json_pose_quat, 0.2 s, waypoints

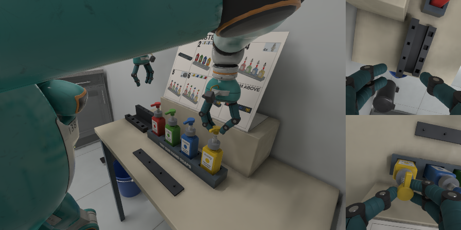R 513 -203 189, 2 1 -100, -43 90 0, 15, tips 0 -16 145, 12 15 145, -12 16 146. L 463 289 219, 0 -1 -100, -91 -42 0, 50, tips 0 34 145, 12 -33 146, -12 -33 147. Base. Camera 205 -490 427, 43 78 -44, 87 -48 0
{"right": {"position": [0.513, -0.203, 0.189], "rotation": [0.008, -0.219, 0.976, 0.001], "gripper": 0.015, "thumb": [0.000, -0.016, 0.145], "index": [0.012, 0.015, 0.145], "middle": [-0.012, 0.016, 0.146]}, "left": {"position": [0.463, 0.289, 0.219], "rotation": [0.001, 0.842, -0.540, 0.003], "gripper": 0.050, "thumb": [0.000, 0.034, 0.145], "index": [0.012, -0.033, 0.146], "middle": [-0.012, -0.033, 0.147]}, "base": [0.000, 0.000, 0.000]}

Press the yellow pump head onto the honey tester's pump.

{"right": {"position": [0.512, -0.204, 0.185], "rotation": [0.007, -0.219, 0.976, 0.001], "gripper": 0.000, "thumb": [0.000, 0.008, 0.133], "index": [0.012, -0.006, 0.135], "middle": [-0.012, -0.002, 0.139]}, "left": {"position": [0.464, 0.288, 0.219], "gripper": 0.051, "thumb": [0.000, 0.035, 0.145], "middle": [-0.012, -0.034, 0.147]}}
